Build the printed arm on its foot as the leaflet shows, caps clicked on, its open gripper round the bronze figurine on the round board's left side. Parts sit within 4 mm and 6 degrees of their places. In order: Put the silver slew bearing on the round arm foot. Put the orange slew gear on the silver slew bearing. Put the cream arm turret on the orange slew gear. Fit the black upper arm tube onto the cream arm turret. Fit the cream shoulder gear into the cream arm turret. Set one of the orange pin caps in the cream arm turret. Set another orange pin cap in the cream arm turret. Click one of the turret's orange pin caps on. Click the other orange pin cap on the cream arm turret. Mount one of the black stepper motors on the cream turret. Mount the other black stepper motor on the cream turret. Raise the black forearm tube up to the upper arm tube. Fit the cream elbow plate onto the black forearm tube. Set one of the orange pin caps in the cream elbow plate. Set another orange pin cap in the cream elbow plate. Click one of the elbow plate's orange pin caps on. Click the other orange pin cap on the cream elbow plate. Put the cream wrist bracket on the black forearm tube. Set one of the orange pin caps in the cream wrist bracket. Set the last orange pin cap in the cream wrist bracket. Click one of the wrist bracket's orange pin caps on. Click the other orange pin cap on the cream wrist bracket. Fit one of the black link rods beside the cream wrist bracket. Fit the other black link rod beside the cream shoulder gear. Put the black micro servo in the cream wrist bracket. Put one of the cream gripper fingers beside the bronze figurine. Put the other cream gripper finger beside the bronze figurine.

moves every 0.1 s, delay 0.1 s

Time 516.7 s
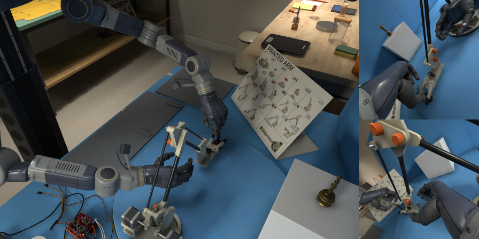C540 R495666398551528582585499447049t515515624i521579625m504578625r487579621l472581610e367648375 L525668440505600497455505589008t517469607i518437608m506457574r490459566l479461560e468618532

R457482485493499503500e461492488 L481475532501492501500
R457483484493499504500e462491490 L483478528500493501500
R458485483494498504500e464489491 L487482522500495501500
R459488480494498504500e467487491 L491487516501497501500
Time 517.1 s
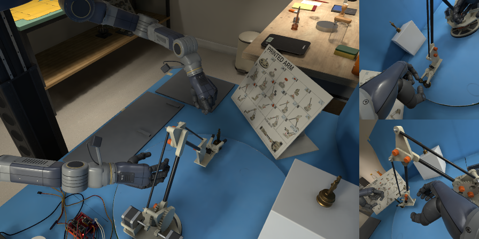C540 R477659391549538578585498448049t515515624i521579625m504578625r487579621l472581610e349645372 L518658453505600498445505583008t517469607i518437608m506457574r490459566l479461560e462616544

R462491478493498504500e469486492 L494492510501498501500
R468495479493498504500e475487493 L496496505
R474497482495499503500e481489495
R481498487496499502500
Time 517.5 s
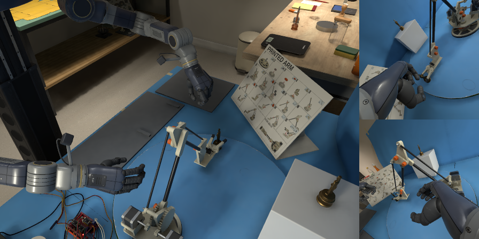C540 R460656381546549574586498449049t515515624i521579625m504578625r487579621l472581610e337639370 L516655457504600499443503582008t517469607i518437608m506457574r490459566l479461560e460616546

R487499491
R494499495499499501500
hold
hold
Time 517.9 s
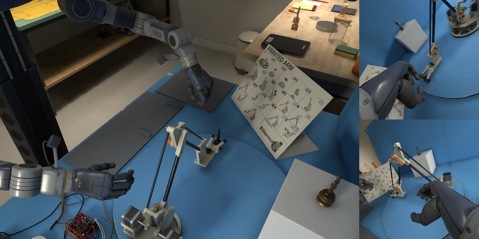C540 R457656379544552573586498450049t515515624i521579625m504578625r487579621l472581610e335638369 L516655457504600499443503582008t517469607i518437608m506457574r490459566l479461560e460616546

R499500501
Rt500496500i500504500m500504500r500504500l500504499 L498499501t500504500i499496500
R497497505499500500500t500488500i500512500m500513500r500512500l501509499 L495497503t499512501i498488499
R495494509497500501500t500486500i500514500m500514500r500514500l501511498 L490496506t498514500i498486499
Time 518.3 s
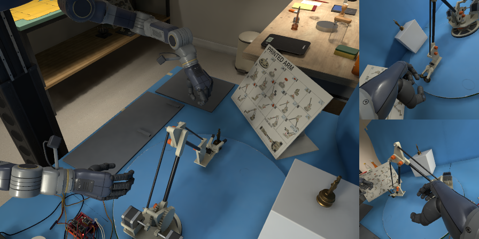C540 R457656380544552573587498450057t515511624i521583625m504583625r487584622l472586609e334637369 L515655457504600499443503582014t517474607i517433608m506457574r490459566l479461560e460616546

R492492515495500502500 L483494511t498510500
R489489522494499504500t500495500l500504499 L478493514t499505500
R487486528492499505500l499503499e493488490 L476492515
R485484531491499505500e495487488 L476492514
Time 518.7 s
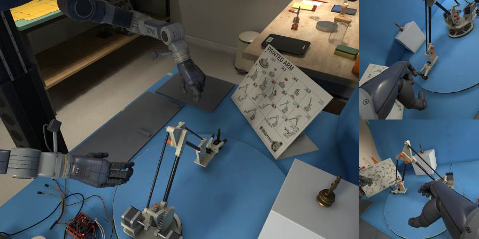C540 R451651390539563567587498451078t515500624i521593625m504593625r487594621l473594607e331633366 L506652464504600499443504582030t515484607i516422607m506457574r490459566l479461560e453617552

R486485529491499504500e499494493 L482494511
R489488524493500504500e503499496 L488496507
R492491517495500503500e505498495 L494498503
R495494511497500502500e504497494 L498499501
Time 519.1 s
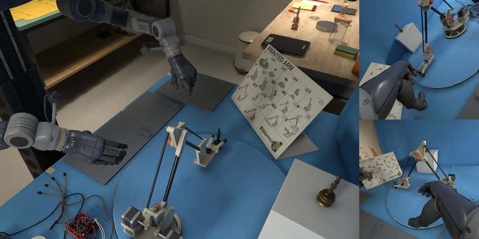C540 R447647399536571561587497451078t515500624i521593625m504593625r487594621l472594607e331632364 L501650466504600499443503582030t515484607i516422607m506457574r490459566l479461560e449617556

R497497506
R498499502499499500500
hold
R499500500500500500500
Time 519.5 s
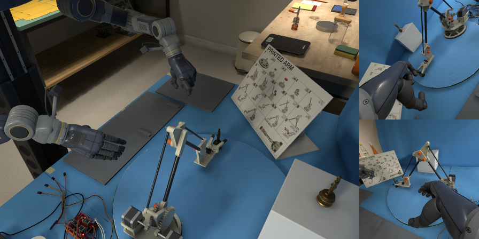C540 R447646400535572560588497452078t515500624i521593625m504593625r487594621l472594607e332631363 L501650466504600499443503582030t515484607i516422607m506457574r490459566l479461560e449617556

hold
hold
hold
hold
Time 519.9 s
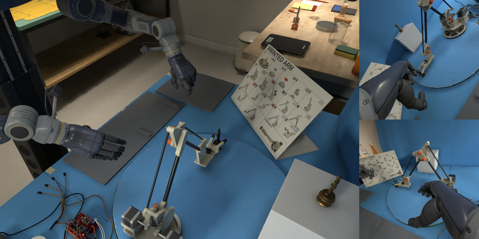C540 R447646400535572560587498452078t515500624i521593625m504593625r487594621l472594607e332631363 L501650466504600499443503582030t515484607i516422607m506457574r490459566l479461560e449617556

hold
hold
hold
hold
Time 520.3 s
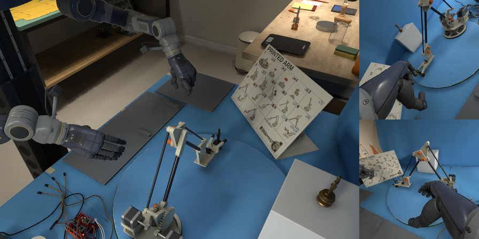C540 R447646400535572560587498452078t515500624i521593625m504593625r487594621l472594607e332631363 L501650466504600499443503582030t515484607i516422607m506457574r490459566l479461560e449617556

done
